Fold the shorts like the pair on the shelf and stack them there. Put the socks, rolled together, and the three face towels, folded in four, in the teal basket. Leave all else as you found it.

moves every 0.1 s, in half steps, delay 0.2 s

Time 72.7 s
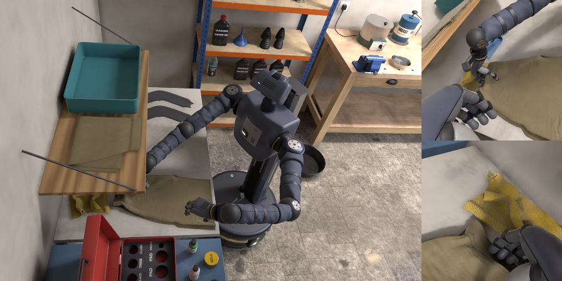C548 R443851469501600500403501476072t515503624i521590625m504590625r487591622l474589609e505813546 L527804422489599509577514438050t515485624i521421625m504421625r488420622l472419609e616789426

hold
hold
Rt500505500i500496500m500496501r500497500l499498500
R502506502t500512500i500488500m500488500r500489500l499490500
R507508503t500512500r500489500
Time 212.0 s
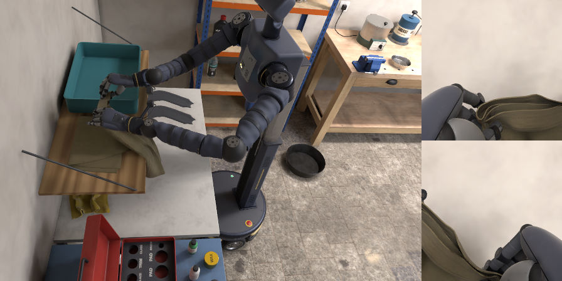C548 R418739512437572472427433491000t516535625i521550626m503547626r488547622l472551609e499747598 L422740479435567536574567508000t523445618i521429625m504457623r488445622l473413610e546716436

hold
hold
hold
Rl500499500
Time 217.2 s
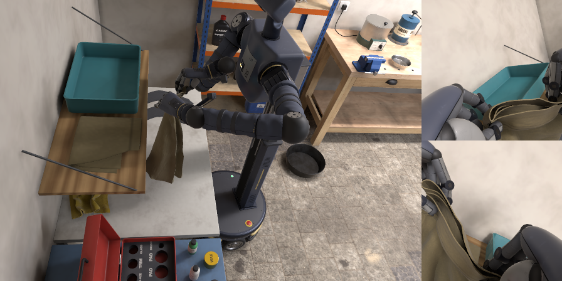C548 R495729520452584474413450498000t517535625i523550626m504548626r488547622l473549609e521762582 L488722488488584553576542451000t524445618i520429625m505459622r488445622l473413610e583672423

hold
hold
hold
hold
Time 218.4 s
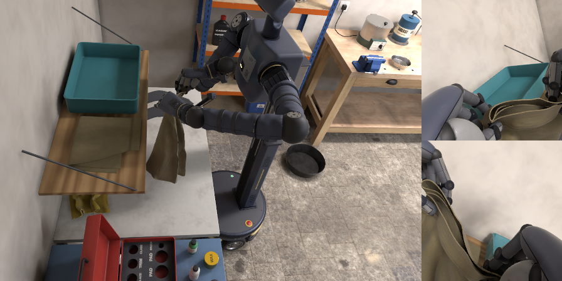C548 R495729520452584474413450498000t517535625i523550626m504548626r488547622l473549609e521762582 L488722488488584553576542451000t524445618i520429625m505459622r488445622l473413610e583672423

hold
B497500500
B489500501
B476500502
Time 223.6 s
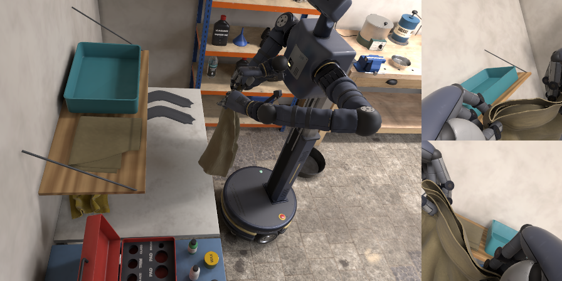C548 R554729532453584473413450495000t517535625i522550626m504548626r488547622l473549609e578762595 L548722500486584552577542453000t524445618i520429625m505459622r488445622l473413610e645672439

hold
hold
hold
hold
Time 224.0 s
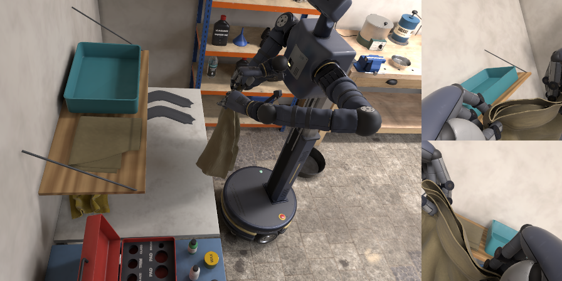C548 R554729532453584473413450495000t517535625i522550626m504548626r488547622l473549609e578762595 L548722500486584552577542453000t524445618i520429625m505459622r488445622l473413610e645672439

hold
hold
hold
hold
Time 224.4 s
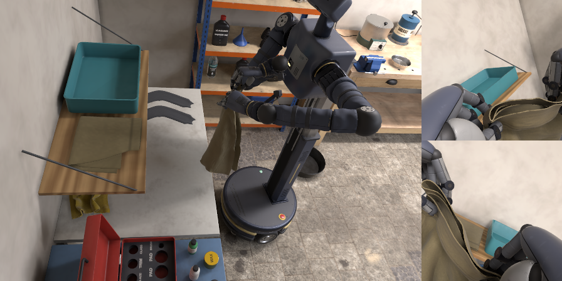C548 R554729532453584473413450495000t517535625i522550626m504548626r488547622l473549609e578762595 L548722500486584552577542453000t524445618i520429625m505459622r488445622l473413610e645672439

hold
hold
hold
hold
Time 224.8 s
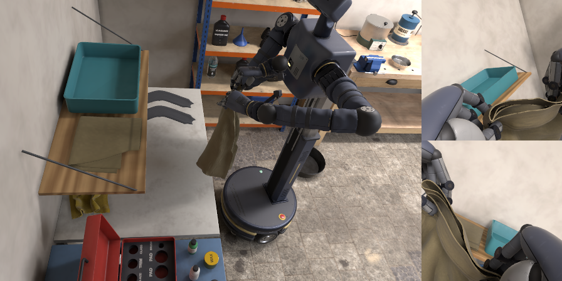C548 R554729532453584473413450495000t517535625i522550626m504548626r488547622l473549609e578762595 L548722500486584552577542453000t524445618i520429625m505459622r488445622l473413610e645672439

hold
hold
hold
hold
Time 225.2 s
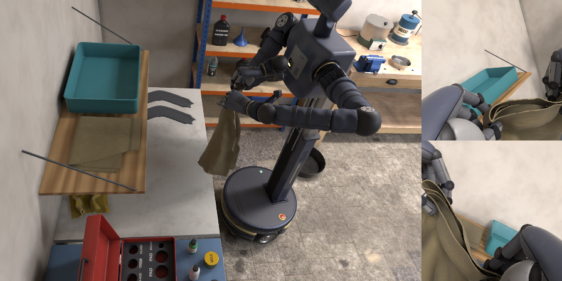C548 R554729532453584473413450495000t517535625i522550626m504548626r488547622l473549609e578762595 L548722500486584552577542453000t524445618i520429625m505459622r488445622l473413610e645672439

hold
hold
hold
hold
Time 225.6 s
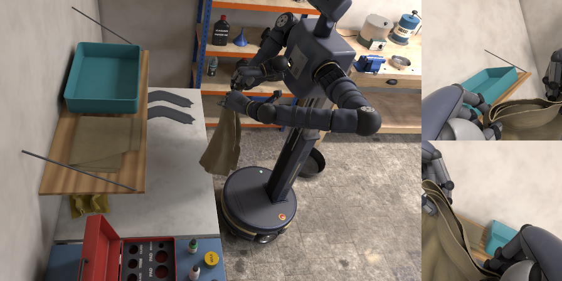C548 R554729532453584473413450495000t517535625i522550626m504548626r488547622l473549609e578762595 L548722500486584552577542453000t524445618i520429625m505459622r488445622l473413610e645672439

hold
hold
hold
hold
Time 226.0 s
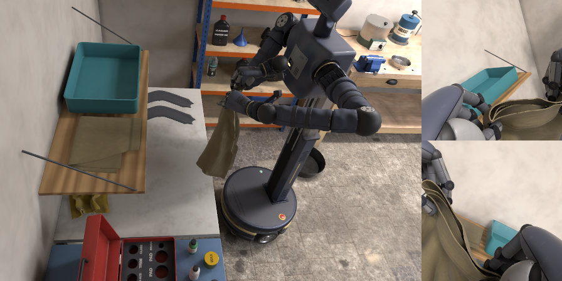C548 R554729532453584473413450495000t517535625i522550626m504548626r488547622l473549609e578762595 L548722500486584552577542453000t524445618i520429625m505459622r488445622l473413610e645672439

hold
hold
hold
R498500511500502500500 L494498511
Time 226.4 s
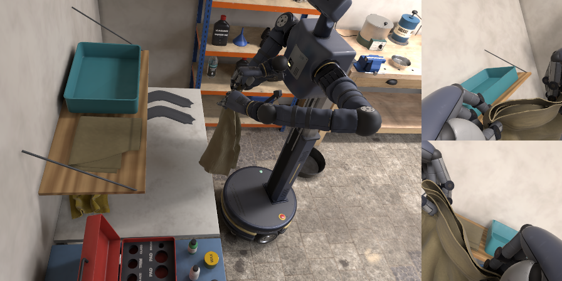C548 R554729532453584473413450495000t517535625i522550626m504548626r488547622l473549609e578762595 L548722500486584552577542453000t524445618i520429625m505459622r488445622l473413610e645672439

R492500524500504502500e504508511 L484498525498502500500e476502502
R482502544500508502500e505514526 L470502546496504501500e452502505
R474504560503510504500e500514536 L456504563496504501500e435500510
R469506565503510504500e494512544 L452506570496504501500e426496517
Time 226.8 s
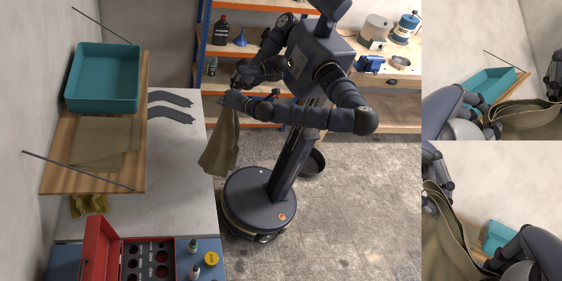C548 R552729537452584475414449497000t517535625i522550626m504548626r488547622l473549609e579764598 L545723505486585551577542451000t524445618i520429625m505459622r488445622l473413610e639672439

R468508559502510502500e494510544 L453508567494502501500e427490521
R469508552502510502500e507514537 L456510559496502501500
R472510546502510502500e522520533 L458512548496502501500
R472512538502508502500e518518531 L460516540
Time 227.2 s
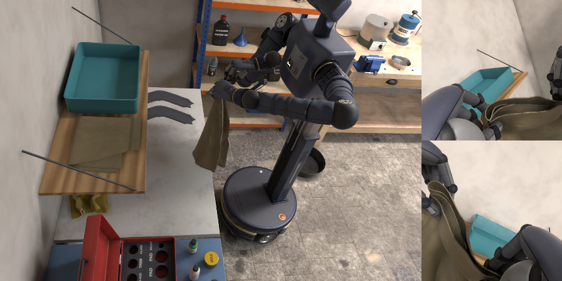C548 R545731550449583480415448503000t517535625i522550626m504548626r488547622l473549609e579766607 L534725519488587548575540448000t524445618i520429625m505459622r488445622l473413610e623671444

R469512532500508502500e504510536 L460516536498500500500
R468514526500506502500 L459520530498500498500
R465516521 L459520522
R466516512500502500500 L462522513498498498500
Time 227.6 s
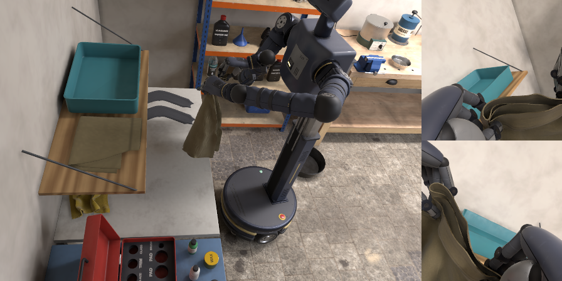C548 R538734557447583483416447507000t517535625i522550626m504548626r488547622l473549609e581769614 L526729527489588547575538446000t524445618i520429625m505459622r488445622l473413610e611671450

R467518506 L464524504
R467524498e487496529 L465528496500498500500
R466530490e485494527 L465534488500496498500
R463536484502500498500 L466540482500494498500
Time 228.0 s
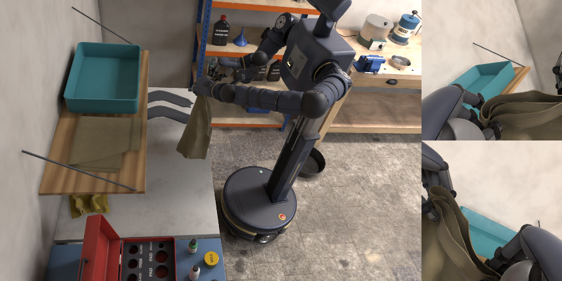C548 R531738558447583484415447508000t517535625i522550626m504548626r488547622l473549609e580769620 L517735528489588546576537447000t524445618i520429625m505459622r488445622l473413610e603675453

R462544480499498496500t500522492i498487494 L468544479500492498500
R462548478499498496500t501525490i497485493m501493496 L469548475500490498500
R463552476t501529488i497483492m501492495l500499500 L471550473499488496500
R463554474500498498500t501532486i494482492m501491495 L470554471499488496500
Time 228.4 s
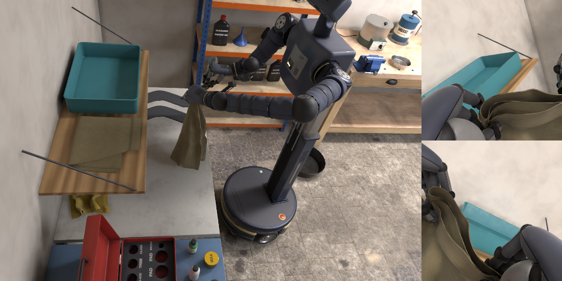C548 R522747554449584484414449507000t517535625i525550626m504548626r488547622l473549609e580770623 L510744524489589545580535451000t524445618i520429625m505459622r488445622l473413610e599682455

R461554473499496496500t502535484i493482492m500489494e488492510 L470554469499488496500
R461554473499496496500t503537481i496478489m500488493e481488509 L470554471499486496500
R461552475499498496500e488492500 L471554473499486496500
R462550478499498496500 L473552474499486496500
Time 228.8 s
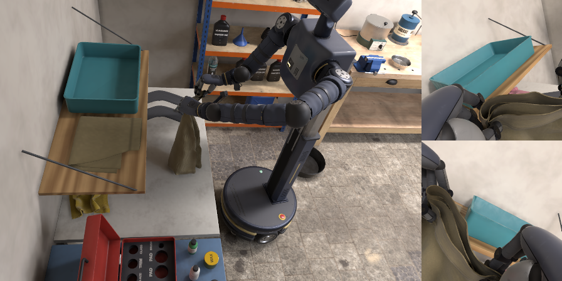C548 R514759548451586483413451506000t517535625i522550626m505548626r488547622l473548609e578769624 L504756517488589543585532458000t523445618i521429625m505459622r488445622l473413610e595689456

R462544480499496496500m503490494 L473548476499488496500
R462544480497496496500 L473548476499486496500
R460544481497494494500 L474550478501486496500
R460544481499494494500 L474550478501484496500
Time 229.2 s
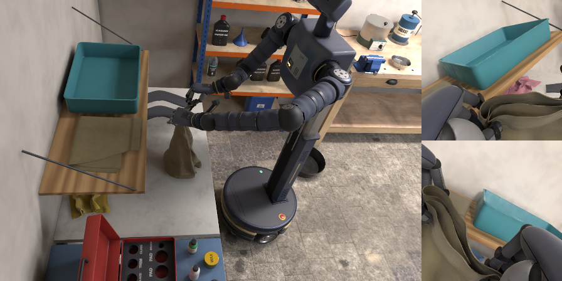C548 R505770544454587481411454504000t516536625i522551626m502547626r488547622l473548609e577768623 L497767512487590542590529467000t523445618i521429625m505459622r488445622l473413610e592697459

R460544481499492494500 L476550480499484494500
R460544481497492494500 L476548478499482494500
R460544483497492494500e481488495 L476548478499482494500
R462544482497490494500 L478550478501482494500
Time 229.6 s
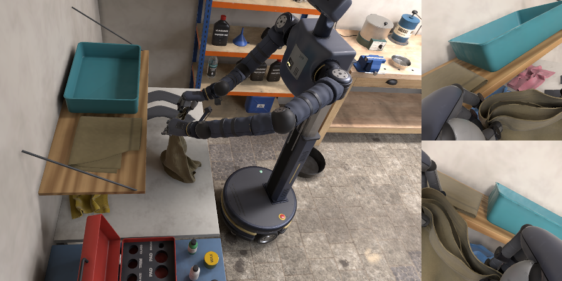C548 R497780540459589478409458500000t516536625i522551626m502547625r488547622l473548609e574766621 L492778507485590541594525477000t523445618i521429625m505459622r488445622l473413610e588704464

R462542482497490494500 L478548482501482494500
R471532487497492496500 L483536487499486496500
R482518493500496498500 L490522492500490498500
R493506497t503534484i497479490m503491495 L497508494
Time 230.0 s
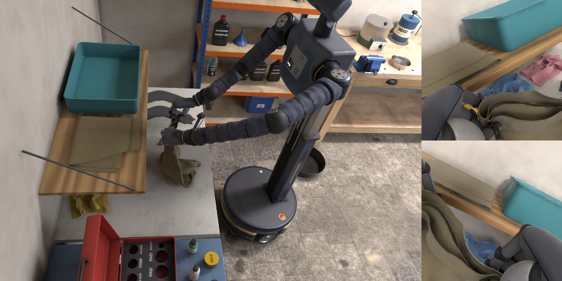C548 R489789536465590474408462495000t516536625i522551626m502547625r488547622l473548609e571764619 L487788503485591539597521489000t523445618i521429625m505459622r488445622l473413610e585710469

Rt502526489i497483492m502493496
Rt501519494i498487495m502495498l500501500
Rt500519493
Rt500519493
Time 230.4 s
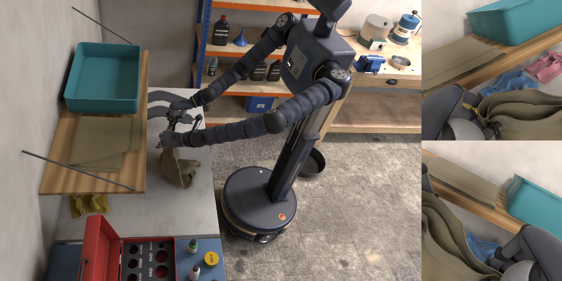C548 R488790535465590474408462494000t517536625i523551626m502547626r488547622l473548609e570763618 L487789502484591539597521491000t523445618i521429625m505459622r488445622l473413610e585711469

hold
hold
Rm501495497
hold
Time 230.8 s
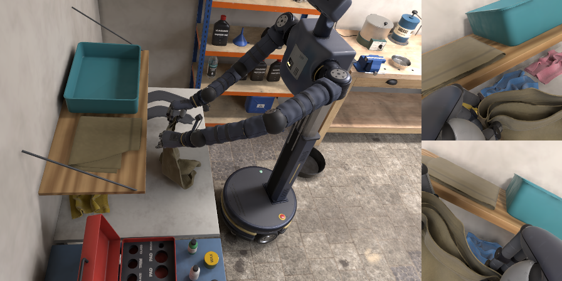C548 R488790535465590474408462494000t516535625i521550626m503547626r488547622l473549609e570763618 L487790502484591539597521491000t523445618i521429625m505459622r488445622l473413610e585711469

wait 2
R504490501 L504490499
R508476501 L510476500500502500500
R516452501 L518452499500504500500
R524434500498498502500 L525434502500504500500
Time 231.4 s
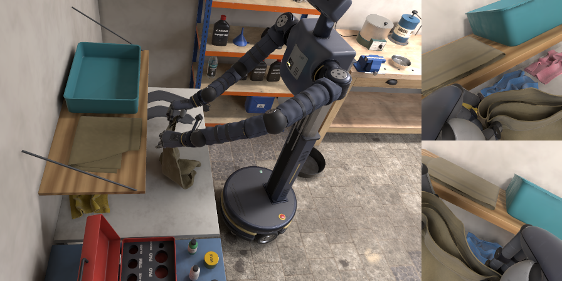C548 R488788535465590474408462494000t516535625i521550626m503547626r488547622l473549609e570763619 L487788502484591539597521491000t523445618i521429625m505459622r488445622l473413610e585709468

R531426501e492496510 L531426501500504502500
R535428502500500502500e491494508 L535428502500506502500
R537430501501500504500 L535430500500508502500
R538432499 L535430500500508502500
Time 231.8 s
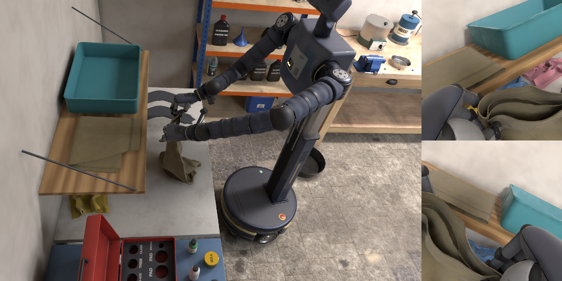C548 R494775535464589473408461494000t516535625i521550626m503547626r488547622l473549609e569763620 L493775503484591539597522488000t523445618i521429625m505459622r488445622l473413610e590695461

R539436501500500502500e490492500 L538434499500506500500
R541436501501500504500e475482509 L541434501500506502500
R543438502499500504500e477482506 L541434503502508502500
R545438502499500504500t501522492i498487495m501494497e487488494 L543434502502508502500
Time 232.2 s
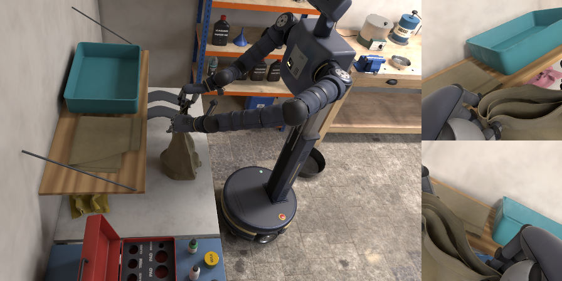C548 R502760535462588473409459494000t516535625i521550626m503547626r488547622l473549609e566761621 L500761502485590540596523483000t523445618i521429625m505459622r488445622l473413610e597683456

R549436501501500504500t501520493e493492485 L547432502500508502500
R553434503501500504500e493492481 L551430503501508504500
R558436504499500506500 L553430503501508504500
R560440503499500506500i501487495 L555436502503508504500
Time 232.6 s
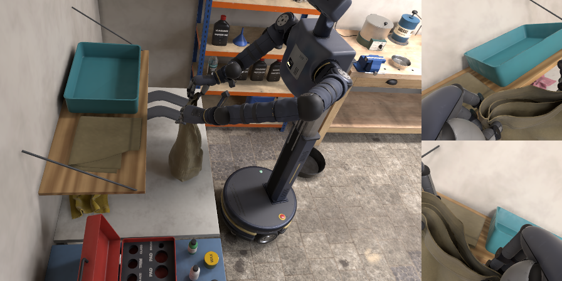C548 R511747536459587473410456494000t515535625i519551626m503547626r488547622l473549609e564758618 L510747503485590541594526478000t523445618i521429625m505459622r488445622l473413610e607672452

R562450505499500506500 L558446504503510504500
R564464505501500506500 L560460503501510506500
R565480502501500506500e505502483 L559476502501510504500
R569492502501500504500t501522492e513508483 L559490502503512504500
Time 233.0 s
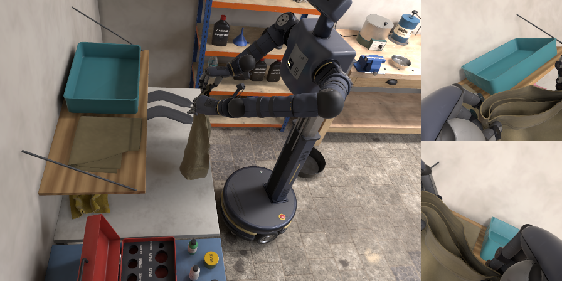C548 R524735537455585472413451494000t516535625i522550626m503547626r488547622l473549609e565758614 L522734504485589543592529473000t523445618i521429625m505459622r488445622l473413610e619666448

R574500503501500504500t500520493e529520481 L563500501503512504500
R573504501501500504500e531522482 L561504501503512504500
R557506502e520514488 L549504501
R537506501500500502500 L531502501500506502500
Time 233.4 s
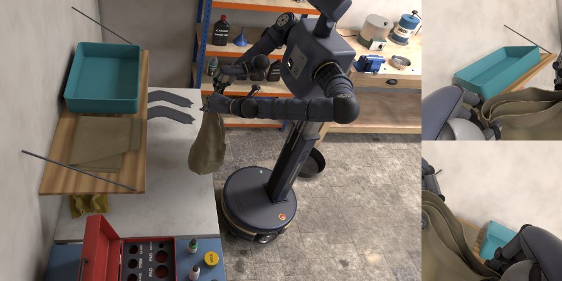C548 R539734537452583472415448494000t516535625i522550626m503547626r488547622l473549609e569761610 L535733504485588546588533466000t523445618i521429625m505459622r488445622l473413610e630668442

R516504501 L513502502
hold
hold
hold
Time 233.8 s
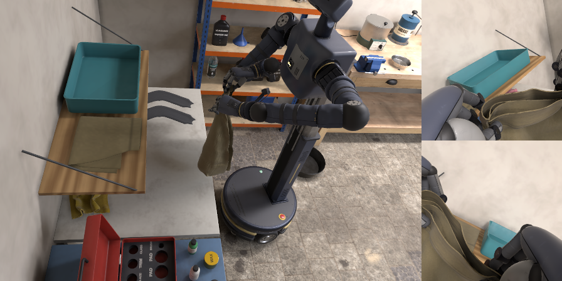C548 R546734537450582472415447494000t516535625i522550626m503547626r488547622l473549609e571762609 L541733504486587547586534463000t523445618i521429625m505459622r488445622l473413610e634670441

hold
hold
B497500500
B488500500
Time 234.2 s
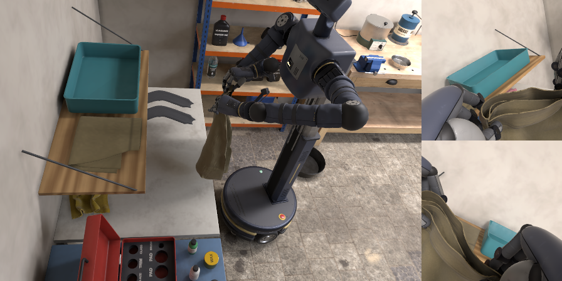C548 R546734537451582472415447494000t516535625i522550626m503547626r488547622l473549609e571762609 L541733504486587547586534463000t523445618i521429625m505459622r488445622l473413610e634670441

B473500500
B459500501
B448500501
R522492508498500502500 L521490506500500502500 B443500501
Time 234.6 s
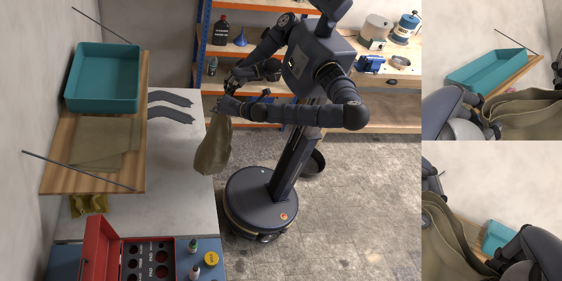C548 R551735539451583473415448494000t516535625i522550626m503547626r488547622l473549609e581762612 L545734506487587547587533463000t523445618i521429625m505459622r488445622l473413610e643670444

B444500500
B451500500
B462500500
B476500500
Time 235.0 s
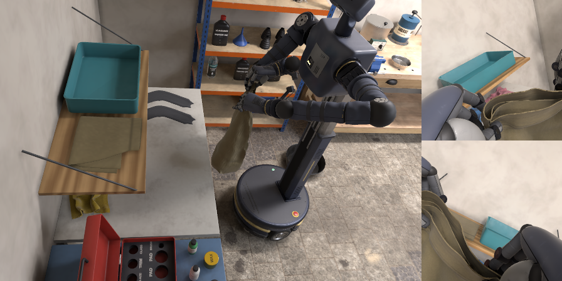C548 R580734548450582472416447495000t516535625i522550626m503547626r488547622l473549609e603762618 L575732514485587547586535463000t523445618i521429625m505459622r488445622l473413610e666670451

hold
hold
hold
hold
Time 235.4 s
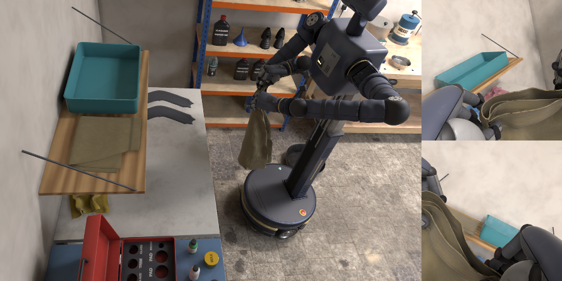C548 R585734549450582472415447494000t516535625i522550626m503547626r488547622l473549609e609762620 L580733516486587547586534463000t523445618i521429625m505459622r488445622l473413610e672670452

hold
hold
hold
hold
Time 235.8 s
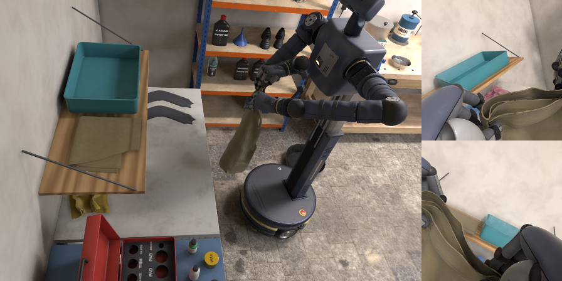C548 R583735549451582472415447494000t516535625i522550626m503547626r488547622l473549609e609762620 L578733515486587547586534463000t523445618i521429625m505459622r488445622l473413610e672670452

hold
hold
hold
hold
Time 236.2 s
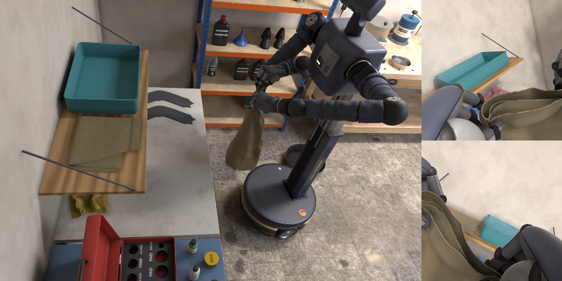C548 R584735549451582472415447494000t516535625i522550626m503547626r488547622l473549609e609762620 L578733515486587547586534463000t523445618i521429625m505459622r488445622l473413610e672670452

hold
hold
hold
hold
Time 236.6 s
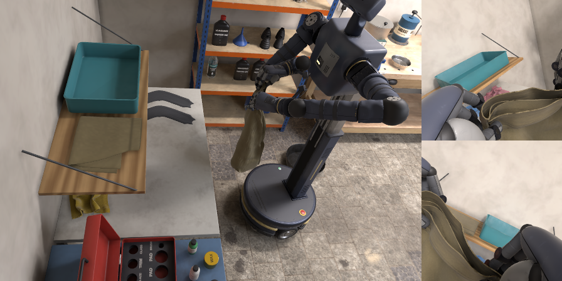C548 R584734549450582472415447494000t516535625i522550626m503547626r488547622l473549609e609762620 L579733516486587547586534463000t523445618i521429625m505459622r488445622l473413610e672670452

hold
hold
hold
hold
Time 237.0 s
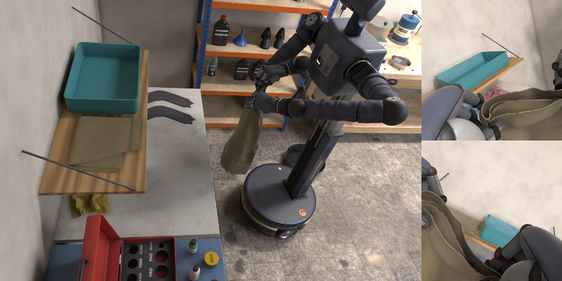C548 R584735549451582472415447494000t516535625i522550626m503547626r488547622l473549609e609762620 L578733515486587547586534463000t523445618i521429625m505459622r488445622l473413610e672670452

hold
hold
hold
hold
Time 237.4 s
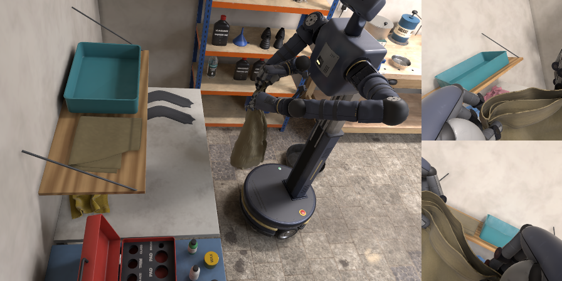C548 R584734549451582472415447494000t516535625i522550626m503547626r488547622l473549609e609762620 L578733516486587547586534463000t523445618i521429625m505459622r488445622l473413610e672670452

hold
hold
hold
hold
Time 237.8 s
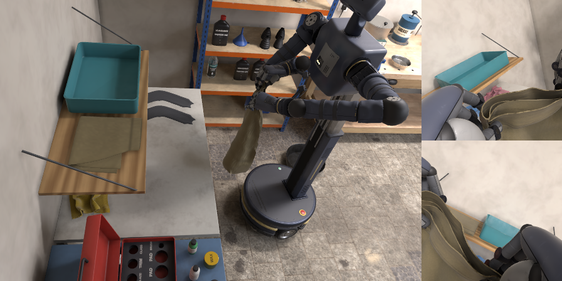C548 R584734549451582472415447494000t516535625i522550626m503547626r488547622l473549609e609762620 L578733516486587547586534463000t523445618i521429625m505459622r488445622l473413610e672670452

hold
hold
hold
hold
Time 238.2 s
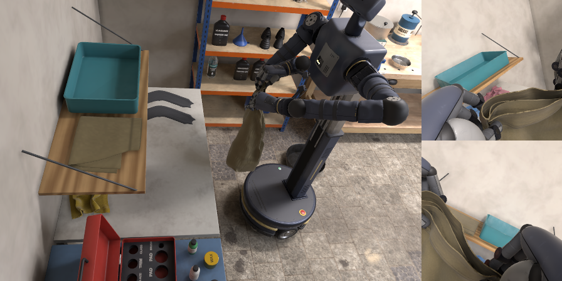C548 R584735549451582472415447494000t516535625i522550626m503547626r488547622l473549609e609762620 L578733516486587547586534463000t523445618i521429625m505459622r488445622l473413610e672670452

hold
hold
hold
hold
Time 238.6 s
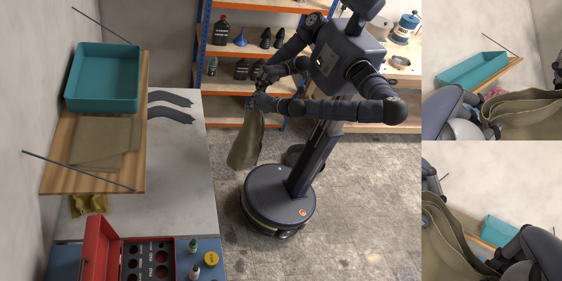C548 R584735549451582472415447494000t516535625i522550626m503547626r488547622l473549609e609762620 L578733516486587547586534463000t523445618i521429625m505459622r488445622l473413610e672670452

hold
hold
hold
hold
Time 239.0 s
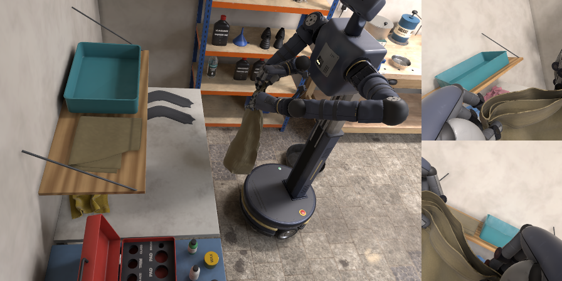C548 R584735549451582472415447494000t516535625i522550626m503547626r488547622l473549609e609762620 L578733516486587547586534463000t523445618i521429625m505459622r488445622l473413610e672670452

hold
hold
hold
hold
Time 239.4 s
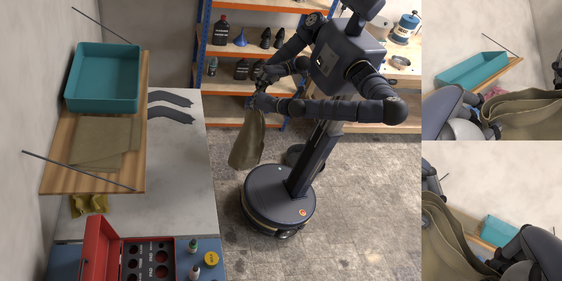C548 R584735549451582472415447494000t516535625i522550626m503547626r488547622l473549609e609762620 L578733516486587547586534463000t523445618i521429625m505459622r488445622l473413610e672670452

hold
hold
hold
hold
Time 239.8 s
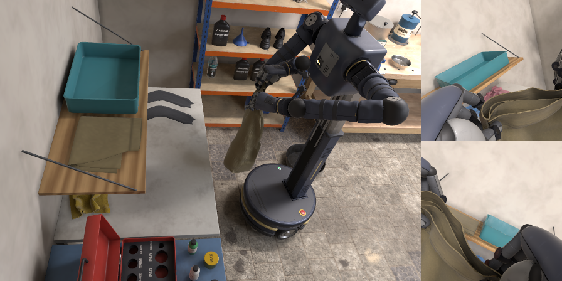C548 R584735549451582472415447494000t516535625i522550626m503547626r488547622l473549609e609762620 L578733516486587547586534463000t523445618i521429625m505459622r488445622l473413610e672670452

hold
hold
hold
hold
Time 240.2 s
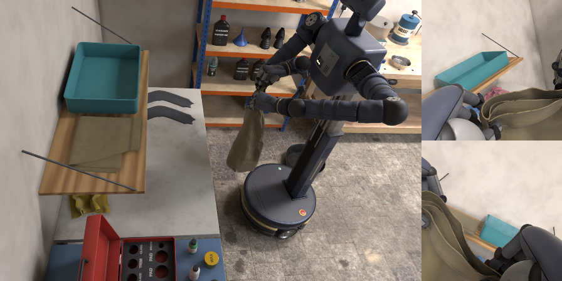C548 R584735549451582472415447494000t516535625i522550626m503547626r488547622l473549609e609762620 L578733516486587547586534463000t523445618i521429625m505459622r488445622l473413610e672670452

hold
hold
hold
hold
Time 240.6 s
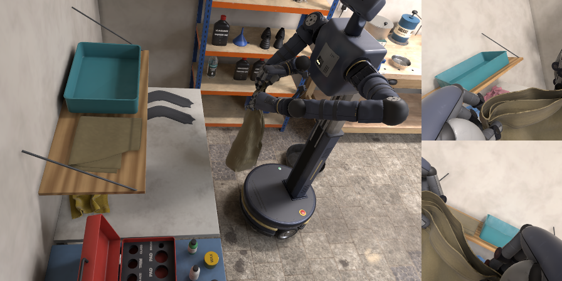C548 R584735549451582472415447494000t516535625i522550626m503547626r488547622l473549609e609762620 L578733516486587547586534463000t523445618i521429625m505459622r488445622l473413610e672670452

hold
hold
R500506500e500506500 L500504500e500506500
R500514500e500516500 L500514500e500514500
